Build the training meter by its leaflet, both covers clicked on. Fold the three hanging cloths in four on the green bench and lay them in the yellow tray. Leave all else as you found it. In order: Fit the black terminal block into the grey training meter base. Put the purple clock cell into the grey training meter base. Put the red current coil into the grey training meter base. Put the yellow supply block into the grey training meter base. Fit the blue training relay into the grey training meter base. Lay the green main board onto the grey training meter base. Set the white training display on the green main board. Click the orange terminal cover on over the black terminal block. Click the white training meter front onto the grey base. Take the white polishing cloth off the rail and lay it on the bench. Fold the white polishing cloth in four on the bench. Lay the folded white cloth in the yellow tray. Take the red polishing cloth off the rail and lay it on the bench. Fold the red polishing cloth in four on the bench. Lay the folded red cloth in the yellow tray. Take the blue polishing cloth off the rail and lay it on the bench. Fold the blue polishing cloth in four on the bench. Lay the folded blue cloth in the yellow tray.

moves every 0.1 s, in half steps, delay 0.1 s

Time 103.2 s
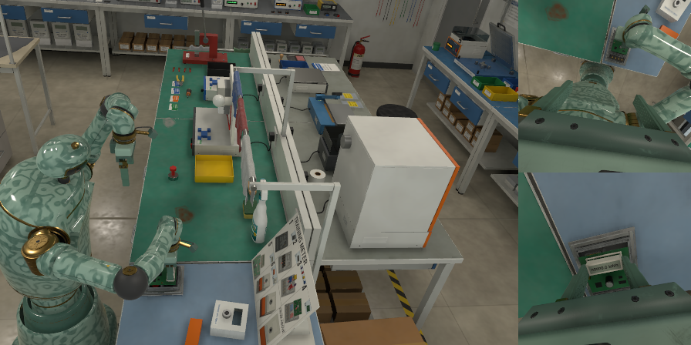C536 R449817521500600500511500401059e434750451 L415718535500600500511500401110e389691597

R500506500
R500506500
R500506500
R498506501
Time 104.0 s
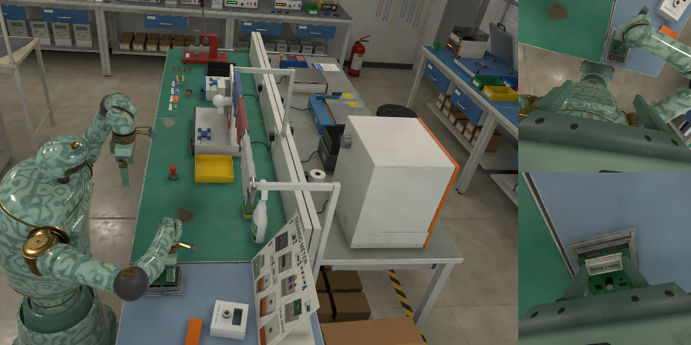C536 R450819521500600500511500401059e434750451 L415718535500600500511500401110e389691597

hold
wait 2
R497500500
R497502500
R497506500
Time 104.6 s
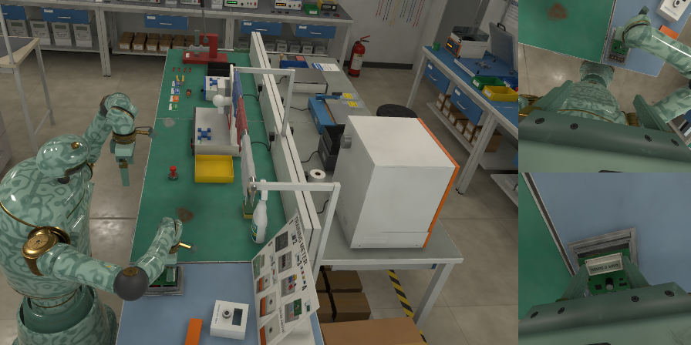C536 R449819521500600500511500401059e434750451 L415718535500600500511500401110e389691597

hold
R500508500500500500500
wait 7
R500510500500500500490
R500514500
R500518500
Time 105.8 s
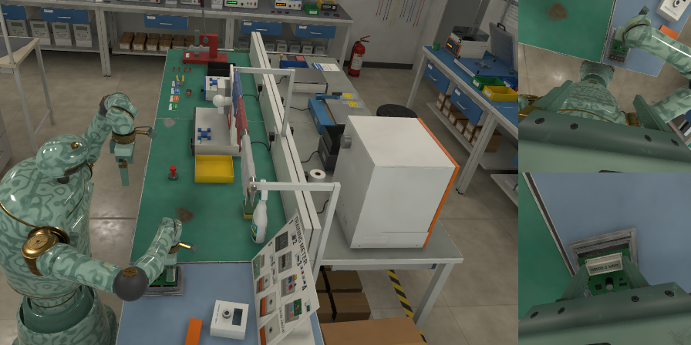C536 R449819521500600500511500401059e434751451 L414718535500600500511500401110e389691597

hold
R500520500
hold
hold
hold
R499522498
hold
hold
R500520500
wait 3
R499512498
R499506498500500500510
